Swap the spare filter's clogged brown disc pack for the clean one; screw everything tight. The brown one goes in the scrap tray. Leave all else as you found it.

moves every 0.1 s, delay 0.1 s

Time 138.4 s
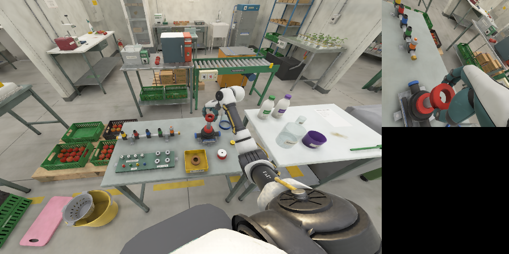C546 R528630394500600500426500568048t515514624i524577625m506577625r490543556l478542551e558610307 E478546

R499521498
R499520499
R499519499
R499520498
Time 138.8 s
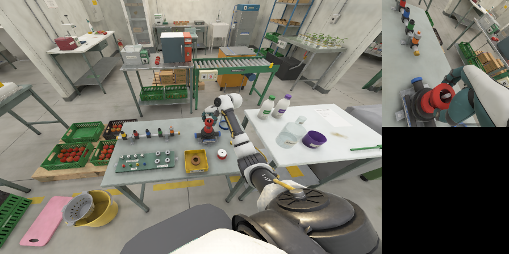C546 R528639394499600500426500568048t515514624i524577625m506577625r490543556l478542551e557613304 E478546

R499518498
R499515498
R499508498t503523496
hold
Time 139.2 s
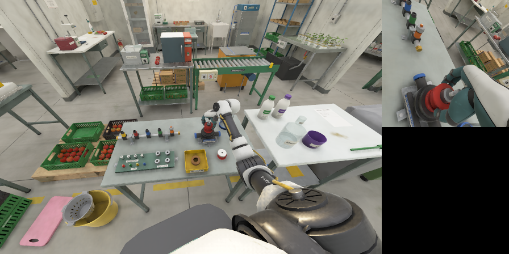C546 R528647394500600500426500568048t514514624i524577625m506577625r490543556l478542551e556614302 E478546

hold
hold
R499498498500499500500t502512499i499494500m500494499
Rt499500500i500499500m500499500
R499497498500498500500t500498500i500502500m500502500
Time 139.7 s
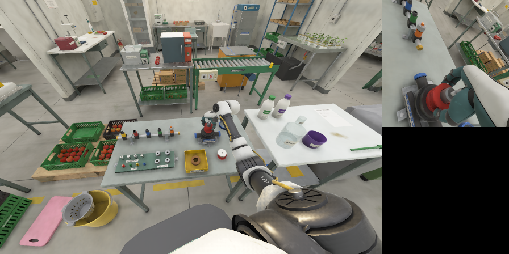C546 R528648394500600500426500567049t514513624i524577625m506578626r490543556l478542551e556615302 E478546

R499496498500498500500t500496500i500504500m500504500
R500489498t501493500i500509500m500509500r500499502l500499501
R500479499t501494500m500509499r500497503l501497503
R500464499500502500500t501497500m500505500r500498506l500498505
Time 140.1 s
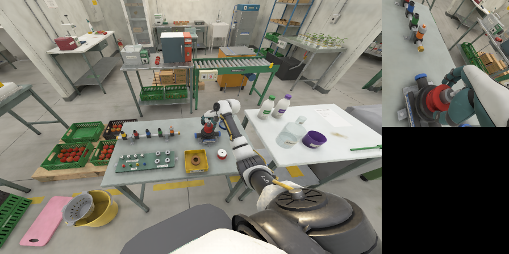C546 R528645394499600499425500566061t514507624i524584625m506584626r490542557l478541552e557614303 E478546

R500454499500503500500t501500500r500499504l500499503
R501454497500504500500l500500502
R503462492500503500500t500501500r500500502l500501503
R510479479500503500500
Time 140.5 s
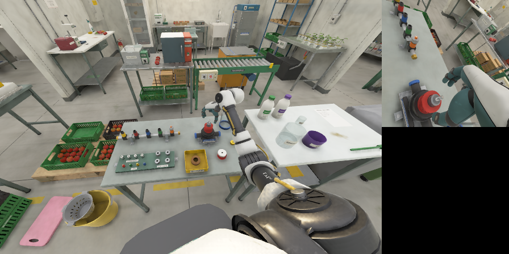C546 R529629394499600500427500569066t515506624i524587625m506587626r490540561l478539556e558611306 E478546

R518496466500504500500r500500502
R523510458500504500500r500500502l501500501
R523518456500504500500r500500502
R522525457500504500500r500500502l500499501
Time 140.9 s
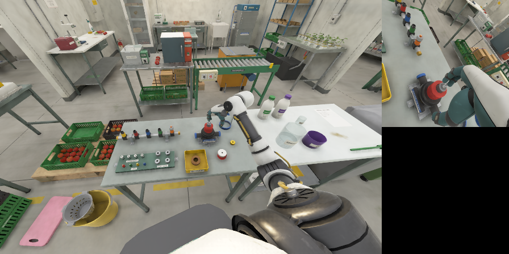C546 R536629380500600500431500573065t515507624i524587625m506587626r490540564l478540558e574611297 E478546

R520529459499504500500r500500502l500499501
R518533462499504500500
R516537465499504500500
R514540472500504500500
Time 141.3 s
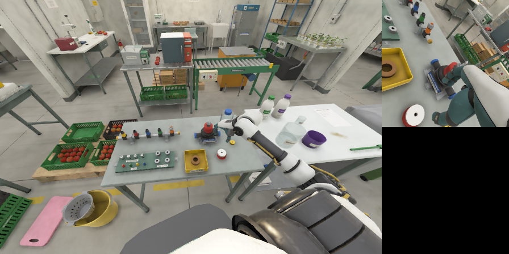C546 R544641365500600500436500577065t515507624i524587625m506587626r490540566l478539559e598603279 E478546

R511541478500504500500
R506534488
R501523495500501500500
R499511500
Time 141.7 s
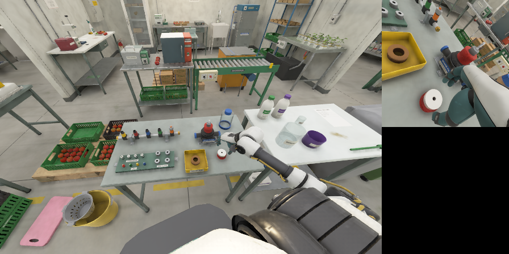C546 R548657357499600500439500579065t515507624i524587625m506587626r490540566l478539559e602602269 E478546

hold
hold
R499499500
hold
R499504500
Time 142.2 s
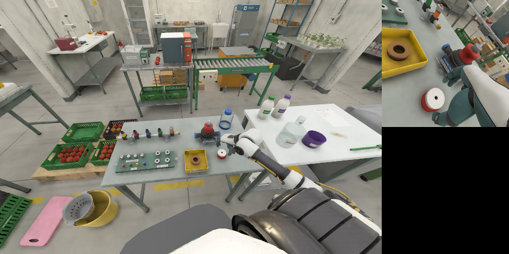C546 R548659357499600500439500579065t515507624i524587625m506587626r490540566l478539559e600605267 E478546

R499512501
R499521501
R499528501
R499528501
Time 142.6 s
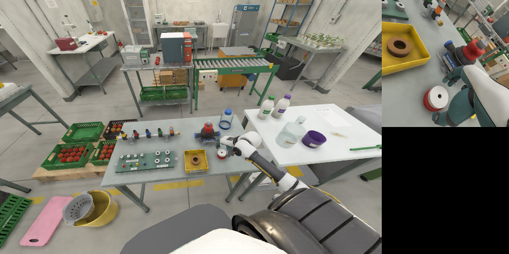C546 R548665357499600500439500579065t515507624i524587625m506587626r490540566l478539559e596610266 E478546

R499523500
R499514500
hold
R499500500
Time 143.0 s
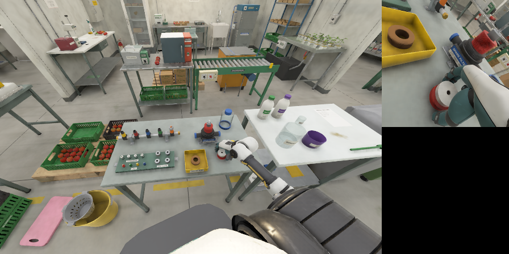C546 R549674358499600500439500579065t515507624i524587625m506587626r490540566l478539559e589616264 E478546

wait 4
R499499501
hold
hold
hold
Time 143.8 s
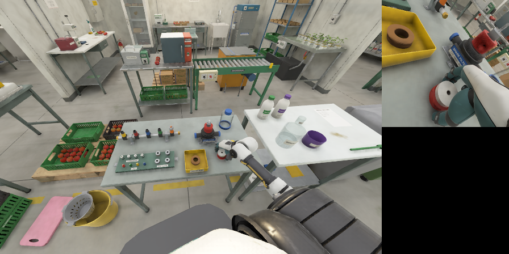C546 R548674358500600500439500579065t515507624i524587625m506587626r490540566l478539559e589617264 E478546

R499499500500499500500t500506500i500495500m500495499
hold
R499498500500498500500i500495500m500495500
R499498499500498500500t500504500i500495500m500495500
R499498499500498500500t500504500i500495500m500495500
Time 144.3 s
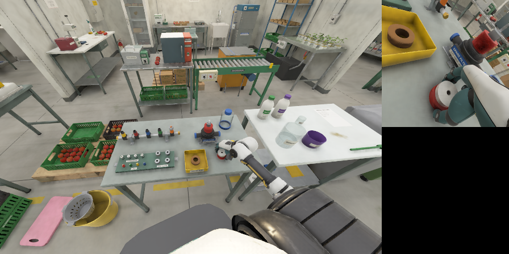C546 R548674358499600500438500578055t515512624i524582625m506582625r490540566l478539559e589617265 E478546

R499499500500498500500t500504500i500495500m500495500
R499499500500498500500t500499500i500501500m500495500
R499499500500498500500t500505500i500498500m500499500
R499499500500498500500t501514499i499494500m500496499r500500497l501501498
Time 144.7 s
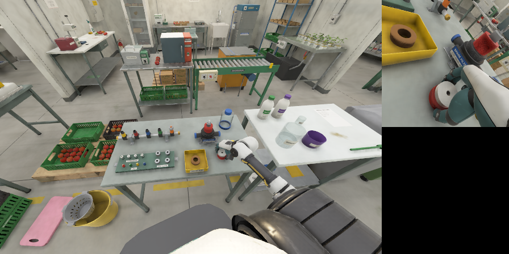C546 R549674358499600500436500577051t515512624i524579625m506578625r490540566l478539559e590616265 E478546

R499497500500498500500t501523497i499489499m500492498
R498490500t501523496m500491497r500500497l501500497
R498480500t501523496i499487498m500488497r500500497l500500498
R498464502l500500498
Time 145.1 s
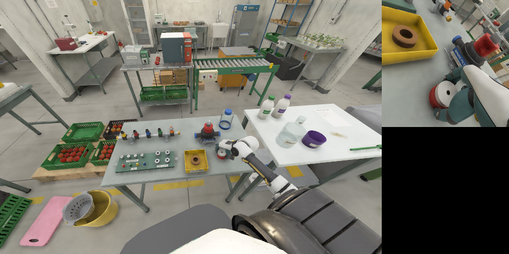C546 R548673358499600500434500575048t515515625i524579626m506578625r490540563l479540557e591615266 E478546

R496452505500501500500r500500497l500500498
R493446510500502500500r500500497l501501498
R490446515
R487449521500502499500r500501497l500501498
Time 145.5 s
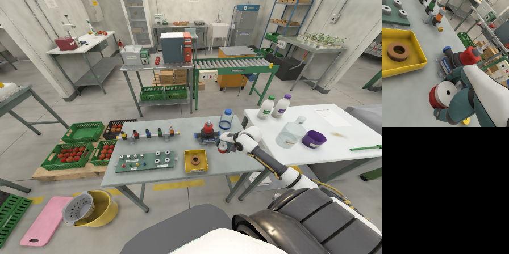C546 R547656360499600500435499576048t515515625i524578626m506578625r491540560l479540555e599605271 E478546

R485452526
R481455531500502500500
R480459535t502523496r499501499l500501498
R478464539500502500500
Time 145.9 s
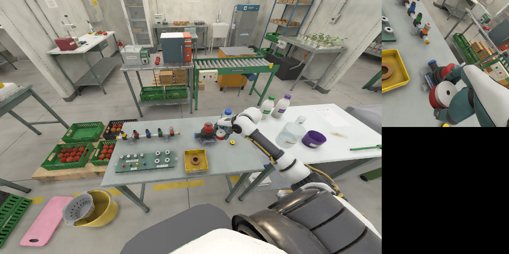C546 R542636370500600500437500578048t515515625i524578626m506578625r491541557l479541553e593606283 E478546

R477470541
R475479542500502500500r500501499
R476489540
R482501528
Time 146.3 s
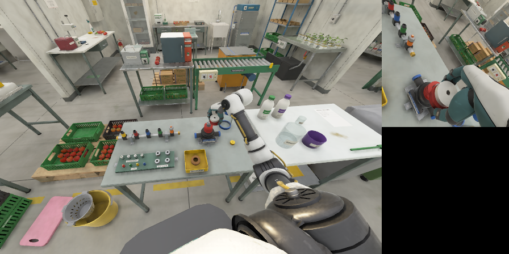C546 R533624387499600499439500579048t515515625i524578626m506578625r490542557l478542551e568612300 E478546

R491508514
R498508503
hold
hold
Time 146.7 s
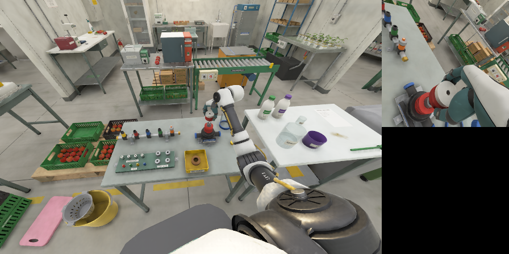C546 R529627395499600499439500579048t515515625i524578626m506578625r490542556l478542551e557611305 E478546

hold
hold
hold
hold
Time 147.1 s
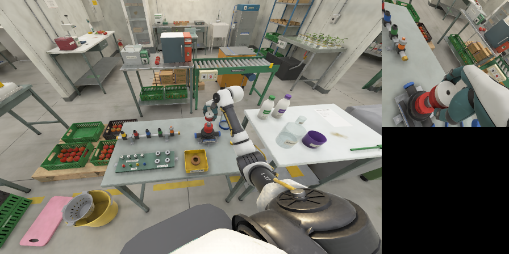C546 R528627395499600500439500579048t515515625i524578626m506578625r490542556l478542551e557612306 E478546

R500497498
hold
hold
hold
R500505497
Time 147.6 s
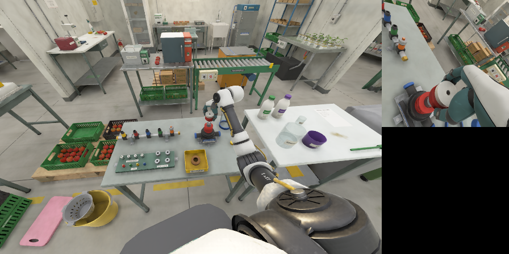C546 R529627395499600500439500579048t515515625i524578626m506578625r490542556l478542551e557612306 E478546

R501511497
R502513497
R501511497
R500511498
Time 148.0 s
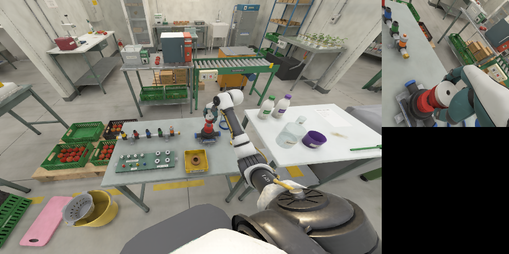C546 R529631394499600500439500579048t515515625i524578626m506578625r490542556l478542551e558613304 E478546

R499511498
R498510500
R497509500
R497510500
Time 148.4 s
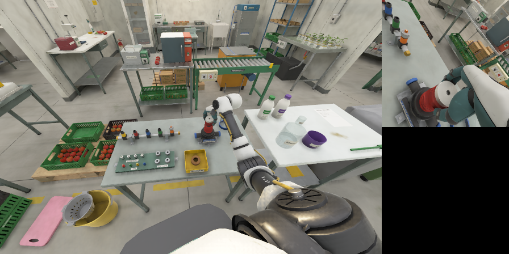C546 R529637394499600500439500579048t515515625i524578626m506578625r490542556l478542551e557614302 E478546

R498510499
R499510498
R499508498
R499504498
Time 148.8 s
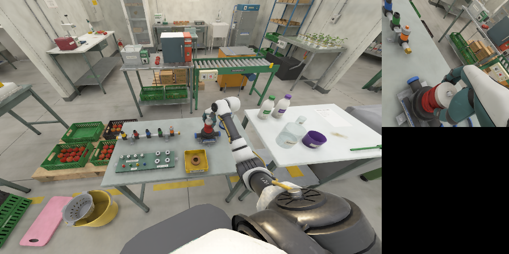C546 R529641394499600500439500579048t515515625i524578626m506578625r490542556l478542551e556615301 E478546

hold
hold
R499500499500499500500t502512498i499494499m500494499
R499499499t501500500i500499500m500499500
R500499498500498500500t500498500i500502500m500502500
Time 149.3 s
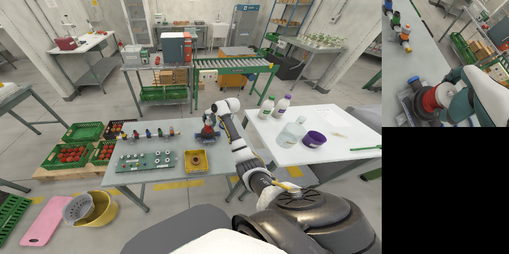C546 R528642395499600500439500579048t514514625i524578626m506578625r490542556l478542551e556616301 E478546

R500497498t500496500i500504500m500504500
R500490498500498500500t500495500i500506500m500507500r500499502l500499501
R499480499r500497503l501497503
R499467499500496500500t500498500m501503500r500499506l500498505
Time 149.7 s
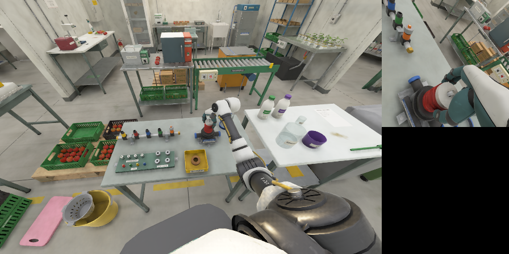C546 R529641394499600500437500578057t514510625i524582626m506582625r490542556l478542551e557615301 E478546

R501459498500493500500t501500500i499500500r500499504
R509463496500492500500r500500503l500500502
R518478493500493500500r500500502l501500502
R532496490500492500500r500500502
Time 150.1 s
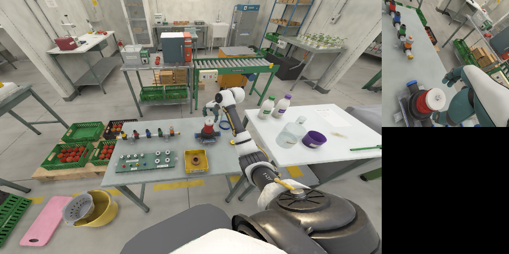C546 R530628394499600500431500572061t515508624i524585626m507585625r490540562l478539556e560610306 E478546

R542510487500490500500r500500502
R546520485500490500500r500500502l500500502
R545525485500490500500r500500502
R541528486500490500500l500500502
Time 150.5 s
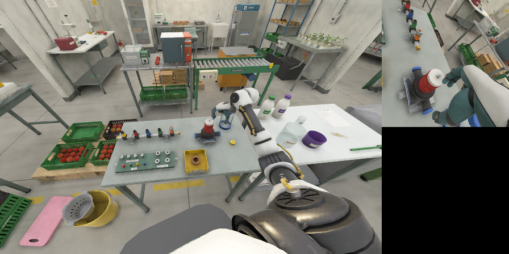C546 R545631390500600500422500563061t515509624i524585626m507585625r490540564l479539558e578605301 E478546

R540531487500489500500
R537536488500489500500
R534539489500489500500
R527541491500490500500
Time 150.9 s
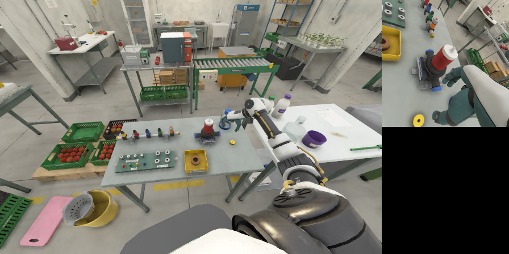C546 R562644385500600500414500551061t515509624i524585626m507585625r490540566l479539559e589601296 E478546

R519541493500491500500
R509533496500494500500
R503522498
R500510499
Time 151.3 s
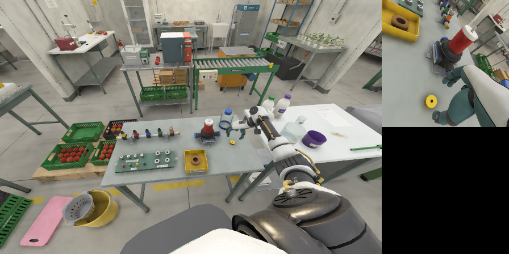C546 R570661382499600499408499540061t515509624i524585626m507585625r490540566l479539559e585602297 E478546

hold
hold
hold
R499504498t500505500i500496500m500495500
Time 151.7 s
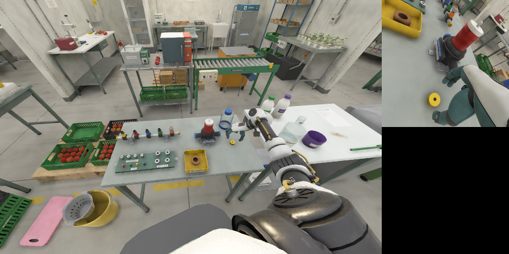C546 R571664382499600499408500539061t515509624i524585626m507585625r490540566l479539559e584603298 E478546

R499510498
R499517498i500496500m500495500
R499520498t500504500i500495500m500495500
R498519498t500504500i500495500m500495500
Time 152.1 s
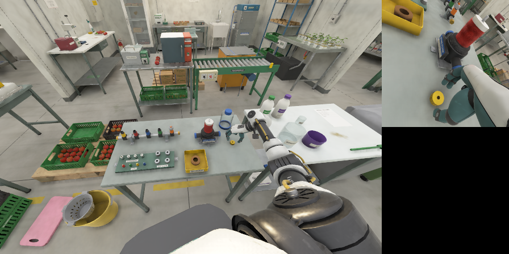C546 R571669382499600499408500539052t515513625i523580626m507580625r490540566l479539559e582604298 E478546

R499513498t500504500i500496500
R499506498t500501500i500499500m500499500
Rt500508499i500495499m500496499r500500499l500500499
Rt500503500i500498500m500498500r499500500l501500500
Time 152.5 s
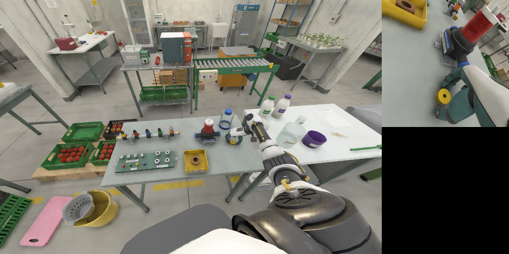C546 R571674382499600499408500539044t516517625i523576626m507576625r490540566l479539559e579606300 E478546

Rt500509499i500495499m500496499r500500498l500500498
Rt499498500i500502500m500502500r500500501l500500501
R499498499500499500500t499503500i500496500m500496500
Rt500503501
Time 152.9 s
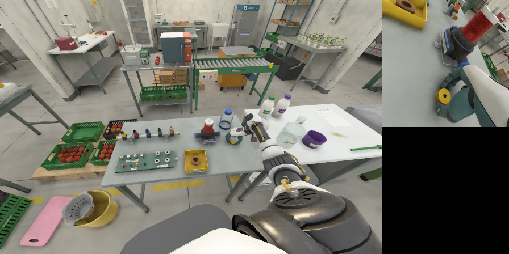C546 R571674382499600499408500539036t515522624i523573625m507573625r490540565l478539559e578606300 E478546

R499498499500498500500t500503500
Rt500504500i500496500m500496500
R499498498500498500500t500505500i500496500m500496500
R499498498500498500500i500495500m500496500
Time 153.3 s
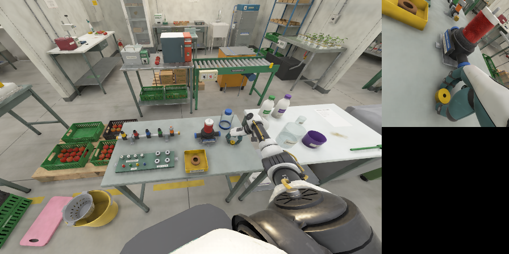C546 R571674382499600499407500537028t515525624i524568625m507568625r490540566l478539560e578605301 E478546

R499498499501498500500t500503499i500499500m500499500
R499498499501498500500t501511497i499495499m500496499r500500498l501500498
R499498499500498500500t502519494i499492497m499492497r500500497
R499498499500498500500t502521493i499490497m499490496l501500497
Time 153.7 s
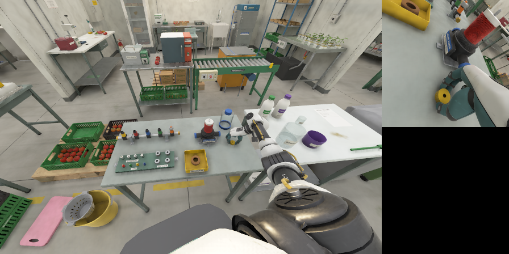C546 R571674382499600500406499534025t515527624i524567626m507567625r490540565l479539559e577605301 E478546

R499494498500498499500t501521494i499488497m499489496r500500497l501500497
R499485498r500500497
R497472499500496500500r500500497l500500498
R491459501500492500500m500490496r500500497l500500498
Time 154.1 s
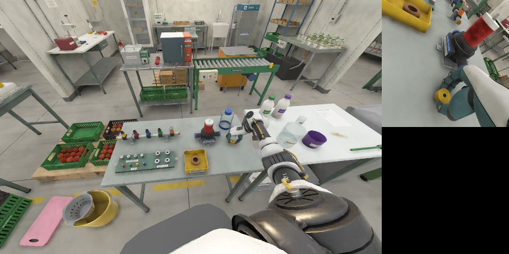C546 R571671382500600500405500532023t515527624i524566625m506566625r490540561l479539556e578605301 E478546

R483450503500488500500
R476449505500486500500i498490497r500501497l500501498
R471452507500486500500
R467455509500486500500
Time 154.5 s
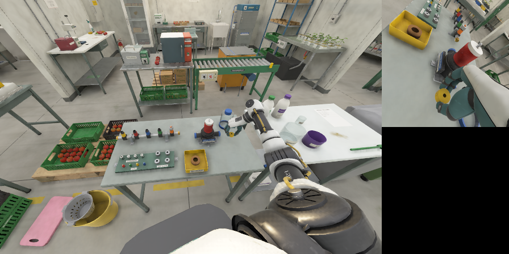C546 R564652384500600500401500515023t515527624i524566625m506566625r490540558l479540553e579601304 E478546

R464457510499485500500r499501498l500501498
R461458510499485501500
R459462510500486500500
R458464510500486500500r500502499l500501499
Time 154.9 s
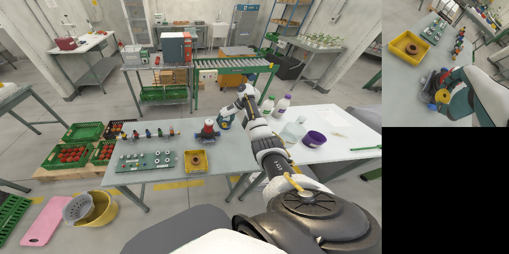C546 R549636388500600499400500495023t515527624i524566625m506566625r490541556l478541551e568597313 E478546

R458470511500487500500
R458476511500487500500
R465488508500490500500
R478500504
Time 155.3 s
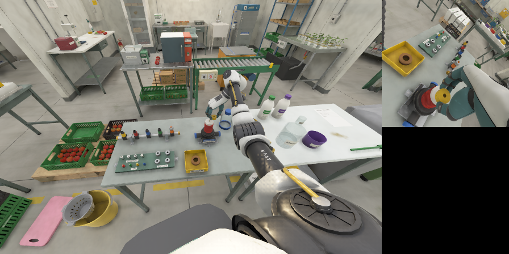C546 R532625393500600499403500476023t515527624i524566625m506566625r490543556l478542551e551589324 E478546

R491506500500496500500
R498504499501492500500
R500499498501490500500
hold
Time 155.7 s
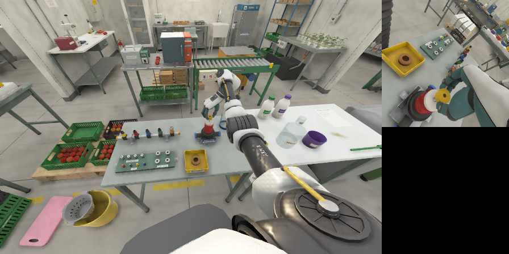C546 R529627394500600500406500467023t515527624i524566625m506566625r490543556l478542551e544583327 E478546

hold
hold
hold
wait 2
R500498497
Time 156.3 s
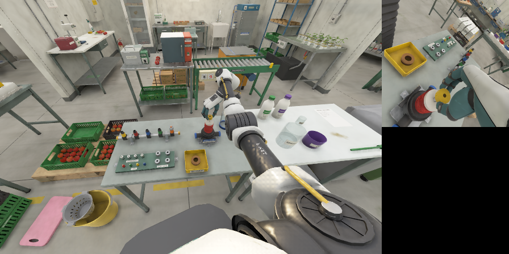C546 R529627394500600500407500464023t515527624i524566625m506566625r490543556l478542551e543580328 E478546

R500498496
hold
R499498497
hold
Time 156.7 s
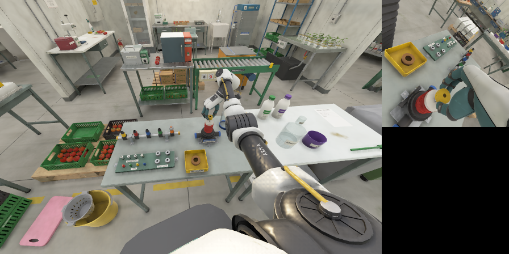C546 R529627394500600500407500464023t515527624i524566625m506566625r490543556l478542551e543581328 E478546

hold
R499500498
R500503499500501500500
R500506499500502500500
R500508498500503500500
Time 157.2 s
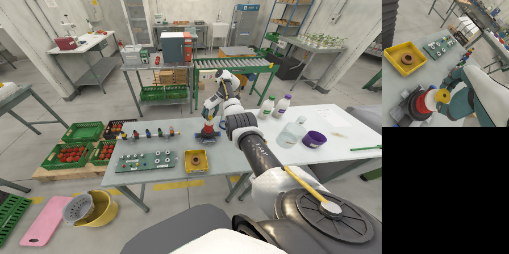C546 R529629394500600499406500465023t515527624i524566625m506566625r490543556l478542551e543581328 E478546

R499509497500503500500
R499508497500503500500
R499504497
R500500498
